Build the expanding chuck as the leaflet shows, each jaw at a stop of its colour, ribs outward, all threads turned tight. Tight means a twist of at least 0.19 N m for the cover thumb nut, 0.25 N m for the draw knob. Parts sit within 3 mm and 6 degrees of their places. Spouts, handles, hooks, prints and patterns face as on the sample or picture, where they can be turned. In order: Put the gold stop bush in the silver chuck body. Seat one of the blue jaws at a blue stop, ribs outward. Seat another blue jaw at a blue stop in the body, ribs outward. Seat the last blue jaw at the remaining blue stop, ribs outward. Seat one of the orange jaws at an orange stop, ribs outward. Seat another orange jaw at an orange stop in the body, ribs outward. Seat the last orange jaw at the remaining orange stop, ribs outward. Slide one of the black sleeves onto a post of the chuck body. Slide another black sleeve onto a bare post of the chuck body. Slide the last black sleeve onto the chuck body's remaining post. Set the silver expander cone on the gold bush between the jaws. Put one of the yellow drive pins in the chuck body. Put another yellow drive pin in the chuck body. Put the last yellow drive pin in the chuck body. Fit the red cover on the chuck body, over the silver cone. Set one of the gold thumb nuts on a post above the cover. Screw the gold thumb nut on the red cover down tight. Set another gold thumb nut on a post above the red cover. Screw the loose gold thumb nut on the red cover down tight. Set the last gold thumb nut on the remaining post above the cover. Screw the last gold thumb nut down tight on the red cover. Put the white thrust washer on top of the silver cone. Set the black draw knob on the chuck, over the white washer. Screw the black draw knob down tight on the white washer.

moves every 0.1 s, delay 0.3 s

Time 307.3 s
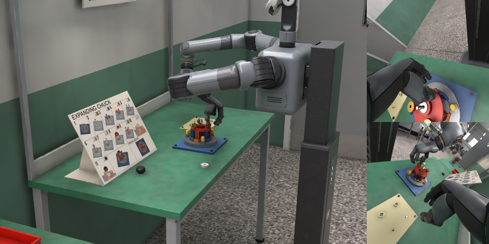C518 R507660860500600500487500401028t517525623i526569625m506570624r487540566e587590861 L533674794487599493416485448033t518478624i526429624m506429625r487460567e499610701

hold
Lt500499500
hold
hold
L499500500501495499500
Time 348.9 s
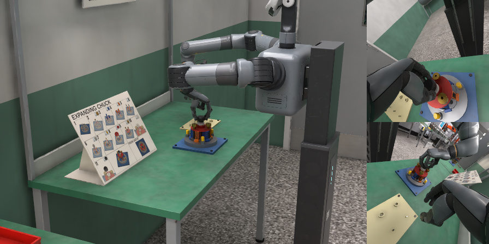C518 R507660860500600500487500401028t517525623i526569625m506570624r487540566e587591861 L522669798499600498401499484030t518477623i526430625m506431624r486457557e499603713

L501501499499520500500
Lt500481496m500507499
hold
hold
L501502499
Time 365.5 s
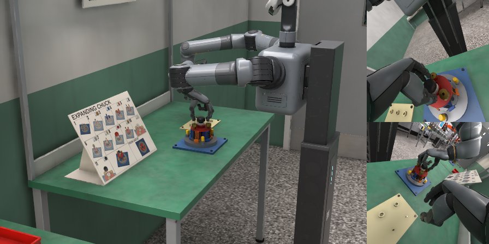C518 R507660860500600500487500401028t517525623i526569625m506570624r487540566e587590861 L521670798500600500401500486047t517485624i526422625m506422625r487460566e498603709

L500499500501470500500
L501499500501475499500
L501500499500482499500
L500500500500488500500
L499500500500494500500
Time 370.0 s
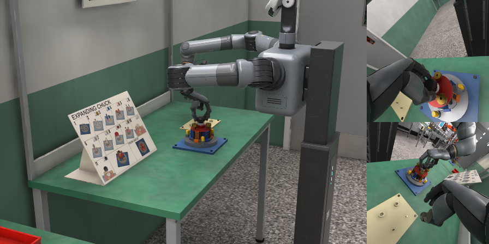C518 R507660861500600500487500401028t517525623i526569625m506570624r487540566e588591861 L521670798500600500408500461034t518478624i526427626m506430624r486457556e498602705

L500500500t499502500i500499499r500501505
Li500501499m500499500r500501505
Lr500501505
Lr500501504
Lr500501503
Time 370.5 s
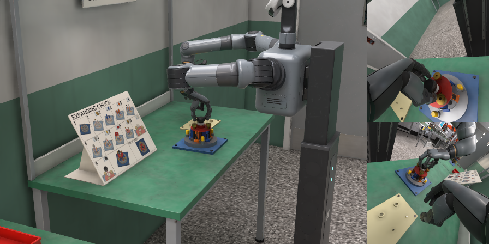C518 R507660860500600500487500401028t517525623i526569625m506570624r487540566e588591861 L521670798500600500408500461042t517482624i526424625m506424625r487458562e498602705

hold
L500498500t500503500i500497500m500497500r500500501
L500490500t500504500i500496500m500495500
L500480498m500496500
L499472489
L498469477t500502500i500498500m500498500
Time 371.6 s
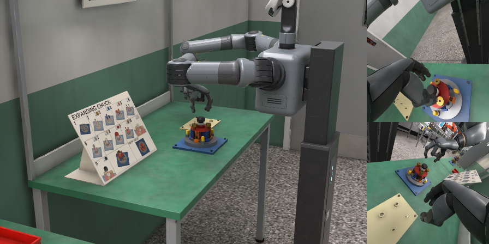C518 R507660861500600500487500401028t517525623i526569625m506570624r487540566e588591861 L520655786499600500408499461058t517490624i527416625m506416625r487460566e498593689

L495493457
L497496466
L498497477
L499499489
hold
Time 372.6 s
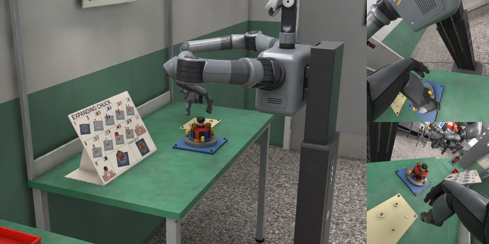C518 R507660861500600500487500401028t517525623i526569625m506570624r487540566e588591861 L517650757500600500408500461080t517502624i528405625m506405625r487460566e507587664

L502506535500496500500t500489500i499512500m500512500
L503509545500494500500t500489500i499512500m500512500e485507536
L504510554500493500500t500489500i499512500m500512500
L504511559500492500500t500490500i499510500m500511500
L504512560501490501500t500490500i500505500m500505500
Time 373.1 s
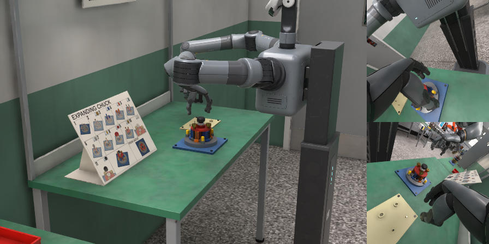C518 R507660860500600500487500401028t517525623i526569625m506570624r487540566e588591861 L518652768500600500410500457062t517493624i527416625m506415625r487460566e501590676

L504512557501490501500t500501500i500501500m500501500e495508548
L503513550501493500500t501495499i500505499m500504499r500500499e498507543
L503514540t500499500i500502500m500502500r500500501e501508536
L501516523501499501500t500496500i500502500m500502500r500501500
L500517507t500490498i500504499m500504499r500500498
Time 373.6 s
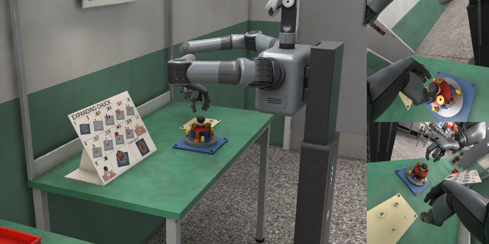C518 R507660861500600500487500401028t517525623i526569625m506570624r487541566e588591861 L520658799500600499417499444041t517483624i526426625m506425625r487460566e497596702

L499511499t500499500i500499500m500499500r500501500
L500504498m500499500r500500501
hold
hold
hold
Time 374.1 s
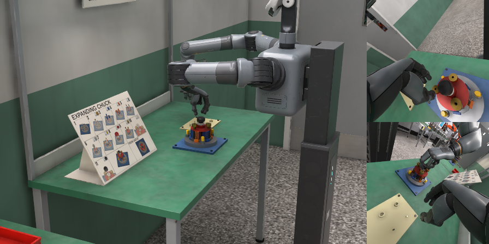C518 R507660860500600500487500401028t517525623i526569625m506570624r487540566e588591861 L521665807499600500418499442030t517476623i526429624m506429624r487460566e498599708

L500505500t500499500
L500510499t500494499i500502500m500502500r500500499
L500514498t500498500r500499500
L500515499t500497500i500501500m500501500
L500516500t501493499i500503499m500503499r500500498
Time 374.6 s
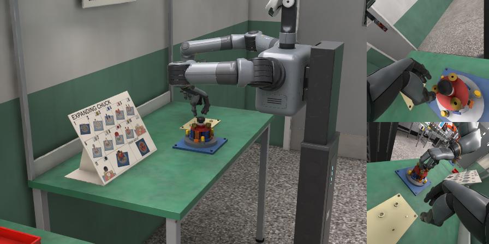C518 R507660861500600500487500401028t517525623i526569625m506570624r487540566e588591861 L521667807499600500418499442034t517478624i526428624m506428624r487460567e498600708

L500515500t500501500i500501500m500501500r500501500
L500509500
Lm500499501r500500501
hold
hold
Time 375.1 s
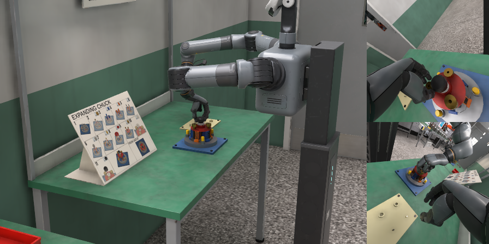C518 R507660861500600500487500401028t517525623i526569625m506570624r487541566e588591861 L521675807499600500418499442026t517473623i526430624m506431624r487460566e498604709

hold
L500500500500499500500
L501500501t500498500i500502500m500503500
L501500501499499500500t500495500i500504500m500505500
Li500504500m500505500
Lt500496500i500504500m500505500
Lt500499500i500504500m500505500
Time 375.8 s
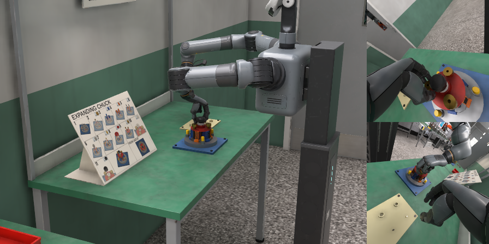C518 R507660861500600500487500401028t517525623i526569625m506570624r487540566e588591861 L521675807499600500419499442028t517475623i526431624m506431625r487460567e498604709

Lt500502500i500504500m500505500
Lt500501500i500500501m500501499
Lt501489498i500504499m500505498r500500499
Lt502478493i499509496m500510495r500500497
Lt503471490i499513495m500514494
L500499500500503500500t503474490r500500497
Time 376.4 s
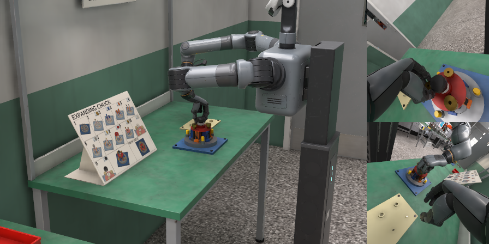C518 R507660861500600500487500401028t517525623i526569625m506570624r487541566e588591861 L521675807499600499419499441020t517473623i525436625m506437625r487460566e498604709

L501499500500516500500t503474490i499514495m500514493r500500497e503503513
L501499500500528500500r500500497
L501499500500522500500r500500497
hold
L501499499500502500500t498474490m500512494r500499497
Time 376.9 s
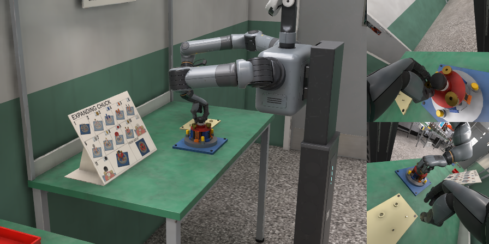C518 R507660861500600500487500401028t517525623i526569625m506570624r487540566e587590861 L521675807499600499408499460016t519469623i525437624m506438624r487460561e500606714

hold
hold
Lr500499499
hold
hold
L501499500500515500500t497474490m500512495r500499499
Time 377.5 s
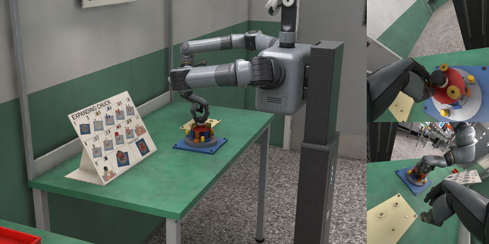C518 R507660861500600500487500401028t517525623i526569625m506570624r487540566e587591861 L521675807499600499406499467015t520470623i525437624m506439624r487458557e500607716

L501499500500527500500e507501524
L501499500500520500500
L501499500500508500500t496475490
hold
hold
hold
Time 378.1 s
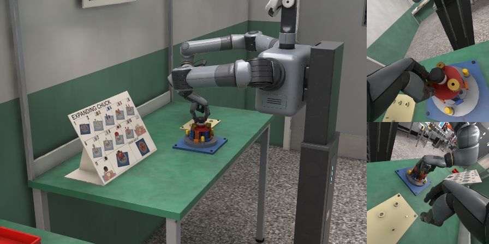C518 R507660861500600500487500401028t517525623i526569625m506570624r487540566e588591861 L521675807499600499400499492015t518470623i525436624m506440624r486457556e502607723

hold
L501499499500511500500
L502499499500520500500
L502499499500516500500
hold
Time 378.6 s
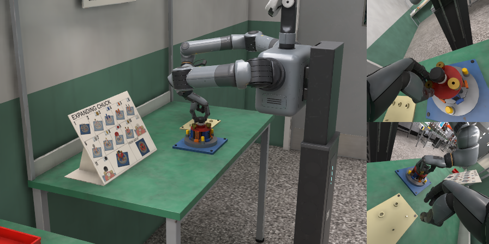C518 R507660861500600500487500401028t517525623i526569625m506570624r487541566e588591861 L521675807499600499400499494015t516470623i525436624m506440624r486457556e503608725

Lt504474490i499515495m500507496
Lt508474491i499517495m500507497
hold
hold
Lt509474490
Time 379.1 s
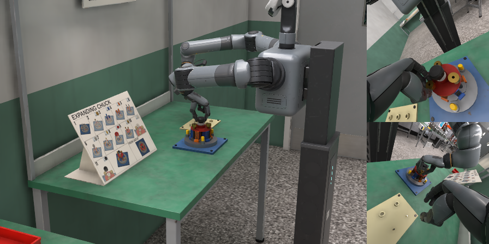C518 R507660861500600500487500401028t517525623i526569625m506570624r487540566e588591861 L521675808500600500401500512011t510468622i525437624m506444623r486457556e504608729

hold
Lt508480494i499513496m500505498
Lt502493498i500504499m500502499
Lt499500500i500499500m500499500
Lt500501500i500499500m500499500
Lt500501500i500498500m500498500
Lt501501500i500498500m500498500
Lt502504500i501495500m500492500r500501502
Lt505505500m500489500r500501505
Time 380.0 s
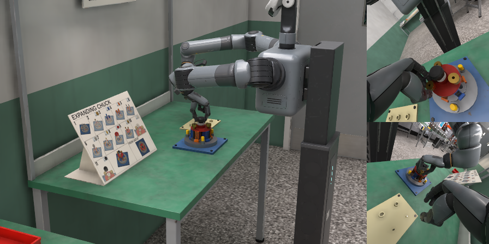C518 R507660861500600500487500401028t517525623i526569625m506570624r487540566e588591861 L521675808500600500401500512016t510471623i525435625m506442624r486457556e504608728

L499500499t507505500m500489500r500503506
Lt505502501i500500499m500495501r500502506
Lt502499501m500500501r500501505
hold
Lt500499500m500501500r500500502
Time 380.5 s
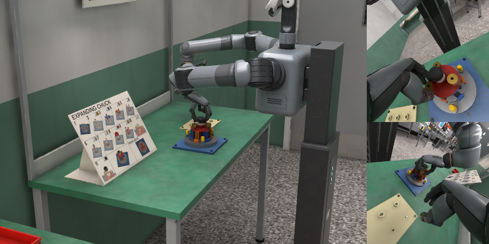C518 R507660860500600500487500401028t517525623i526569625m506570624r487540566e588591861 L521675807500600499401500512030t515477623i526430625m506430624r487460562e504608728

Li500500501
L500498500r500500501
L500489500
R500499499 L499480499
R501495492 L491474494e495484493
R502492483500499500500t500497500i500503500m500503500 L480472487500498500500
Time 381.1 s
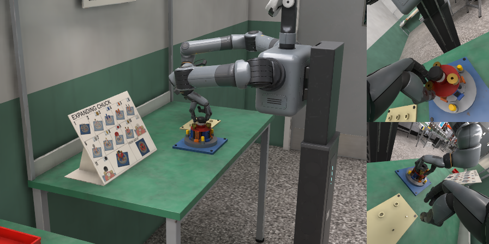C518 R507660860500600500487500401028t517525623i526569625m506570624r487540566e588591861 L521674807500600499401500512028t516476624i526431625m506431625r487460566e504607728

R503493472500492500500t500496500i500504500 L468478480500489500500
R503496462500485500500 L458487475500480500500
R503498453500478500500 L450491471500475499500e490494458
R504500447500473500500 L446493468500475499500e493492458
R505502442500473500500 L446494467500476500500e495493464
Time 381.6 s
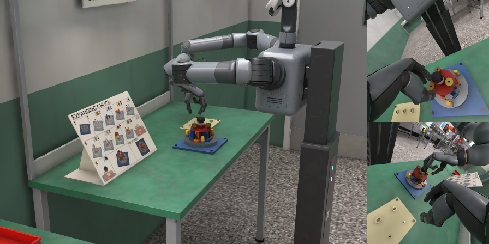C518 R508658852500600500495500400034t517522623i526572625m506572624r487540566e589589861 L511662801499600500400499501028t516476624i525431625m506431625r487460567e499601717

R506503439500474499500e479501487 L447494468500476500500e498495467
R506503440499474499500e476500484 L447494469500475500500e500496470
R505503441499473500500 L448494469500475500500e500494473
R505504446500472500500 L454498472500479500500
R504504452500473500500 L462500477500485501500
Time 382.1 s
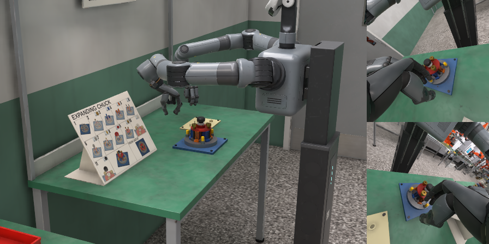C518 R510658822500600500542501409035t517521623i526573625m506572624r487541566e579588855 L482658784500600500410500456028t516476624i525431625m506431625r487460567e497598697

R504506458499482500500 L475504486500492501500
R504509465499492500500e484503485 L487508493
R503513480 L496507498
R501515493500500500500
R501512500
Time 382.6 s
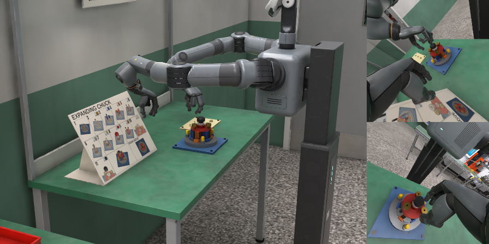C518 R513661795500600500576500435035t517521623i526573625m506572624r487541566e567591845 L462659772500600500427500432028t516476624i525431625m506431625r487460567e498598692

hold
L500499500
hold
hold
hold
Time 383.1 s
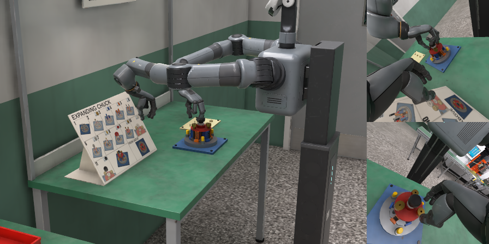C518 R513666791500600500576500435035t517521623i526573625m506572624r487541566e566593844 L461660772500600500426500432028t516476624i525431625m506431625r487460567e498598692

R499504500t500502500i500499500
R499509499t500507499i500496499m500497499r500500499
R500514499t500502500i500499500m500499500r500499500 L500500500
R500515500t500505499i500497499m500497499r500500499
R500515500t500499501i500500501m500499501r500500501
R500514500t500502500i500499500m500499500r500501500
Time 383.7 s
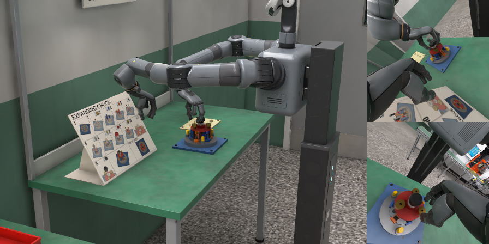C518 R513670791500600500576500435029t517525623i526570624m506571624r487540566e565595843 L461660772500600500426500432028t516476624i525431625m506431625r487460567e498598692

R500509500t500505499i500497500m500498500r500500498
Rt500498500i500500499m500500501r500500501
Ri500501500m500501500r500500501
Rm500501500
hold
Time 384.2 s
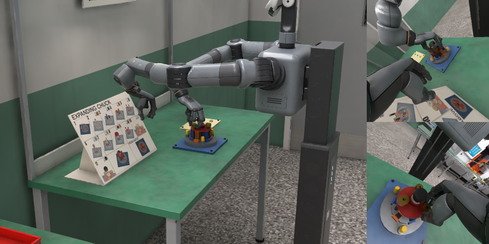C518 R513675791500600500576500435025t517527623i525568624m506569624r487540565e564598843 L461660772500600500426500432028t516476624i525431625m506431625r487460567e498598692

hold
R501500501
R502500501499499500500t500503500i500498500m500498500
Rt500505500i500496500m500495500
R501500500i500496500
Rt500499500i500495500m500495500
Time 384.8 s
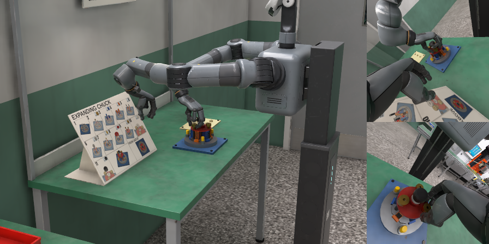C518 R513675791500600499577500436029t517524623i526570625m506570624r487541567e565599843 L461660772500600500426500432028t516476624i525431625m506431625r487460567e498598692

Rt500499500i500495500m500495500
Ri500495500m500495500
Ri500495500m500495500
Ri500495500m500500499
Rt500506499i500498499m500498499
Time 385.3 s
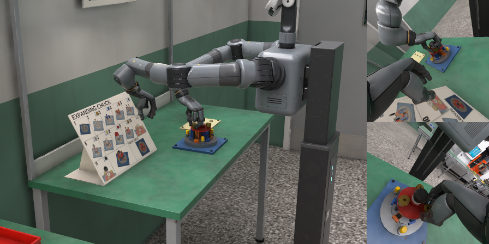C518 R513675791500600499577499436021t517525624i525562625m506562625r487541567e565599843 L461660772500600500426500432028t516476624i525431625m506431625r487460567e498598692

Rt501517496i500494498m500493497r500500498
Rt502522493i499491496m500490496r500500497
Rt502520494
R501500500500503500500i499490497m500490496r500500497e501496501
R501500499501517500500i499490497r500500497e508493510
R501500499501528500500r500500497
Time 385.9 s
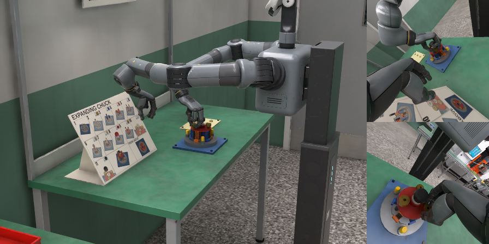C518 R513676791500600499577499436016t517528623i525560624m506561624r487541564e565599843 L461660772500600500426500432028t516476624i525431625m506431625r487460567e498598692

R500499499500522500500t503521494m500489496r500500497
Rt506524492i499490496m500487494
Rt508527491i499489496m500486494r500501497
Rt509528490i499488495m500485493
Rr500501498
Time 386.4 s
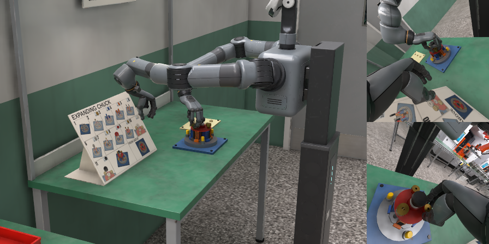C518 R514675791500600500555500416016t513527623i525559624m506561625r487541560e569597848 L461660773500600500426500432028t516476624i525431625m506431625r487460567e497599692

Rr500501498
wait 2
R500500500500515500500
R501500499500527500500t509528490e516491515
R501500500500521500500
Rt512529490
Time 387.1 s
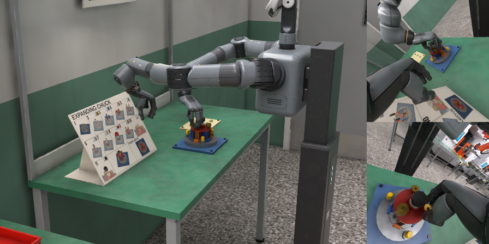C518 R514675791500600500553500415016t514527623i525559624m506560624r486542556e571597849 L461660772500600500426500432028t516476624i525431625m506431625r487460567e498599692

hold
hold
Rt503527490m500485493
R499499500
Rt500525490i499490496m500484492
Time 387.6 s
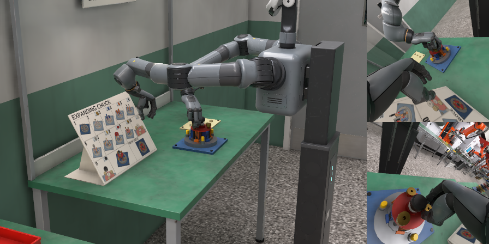C518 R514676791500600499531499405013t521529623i524557623m506561625r486542556e574594852 L461660772500600500426500432028t516476624i525431625m506431625r487460567e498598692

hold
Rt499519494i499492498m500488495
Rt500507498i500497499m500496498
Rt500499500i500501500m500501500
Rm500501500
Rt500499500i500502500m500501500
Rt500498500i500502500m500502500
Rt499495500i501507500m500507500r500499502
Rt497495500i501509500r500499505
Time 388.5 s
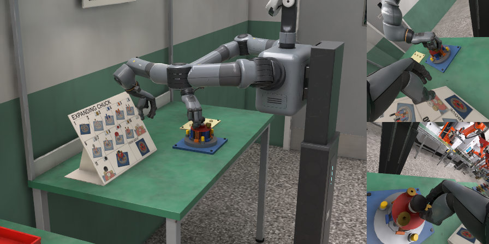C518 R514675791500600499531499405018t521527623i525560624m506563625r486542556e574594852 L461660772500600500426500432028t516476624i525431625m506431625r487460567e498598692

Rt497498500m500504500r500499505
Rt497501500r500499505
Ri500501501r500499505
Rr500499505
hold
Rt499500500
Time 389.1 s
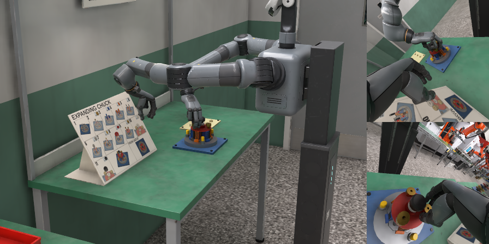C518 R514675791500600499531499405029t518524623i526569624m506569625r487541562e574594852 L461660772500600500426500432028t516476624i525431625m506431625r487460567e498598692

R500498500t499497500i500502500m500502500
R500490500t500492500i501508500m500508500
R501480500t500490500i501510500m500510500
R506469504t500492500
R513463510t500499500i500500499m500500499
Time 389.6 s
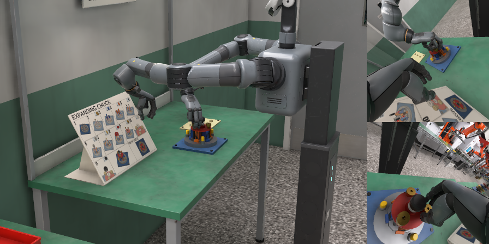C518 R514675791500600499531499405031t517523623i526571625m506571625r487540566e574594852 L461660772500600500426500432028t516476624i525431625m506431625r487460567e498598692

R523468520t500497500i500503500m500503500e528480516
R532477527t500492500i501509500m500509500e537482519
R537484531t500486500i501515500m500515500e542486519
R538487532t500486500i501513500m500513500e543488516
R538489533e545490513
